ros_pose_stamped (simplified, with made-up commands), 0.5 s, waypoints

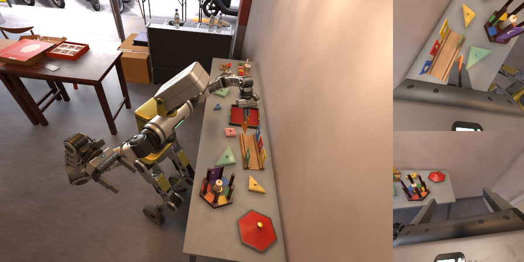R 178 -427 403, 90 8 -43, 26 -89 37, 110. L 389 281 256, 34 -32 -89, -73 -69 -3, 3. Base. Camera 575 -647 1071, -33 61 -72, 85 52 4
right_pose: {position: {x: 0.1783, y: -0.4266, z: 0.4033}, orientation: {x: 0.817, y: 0.216, z: 0.528, w: 0.090}}
right_gripper: {position: 0.1100}
left_pose: {position: {x: 0.3889, y: 0.2806, z: 0.2562}, orientation: {x: 0.891, y: -0.387, z: 0.225, w: 0.082}}
left_gripper: {position: 0.0030}
base: {forward: 0.0000, left: 0.0000, turn_left: 0.000}

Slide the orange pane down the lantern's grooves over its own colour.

right_pose: {position: {x: 0.1786, y: -0.4268, z: 0.4035}, orientation: {x: 0.817, y: 0.216, z: 0.528, w: 0.089}}
left_pose: {position: {x: 0.3995, y: 0.0758, z: 0.2546}, orientation: {x: 0.938, y: -0.248, z: 0.236, w: 0.055}}
left_gripper: {position: 0.0000}
base: {forward: -0.0001, left: 0.0000, turn_left: 0.000}
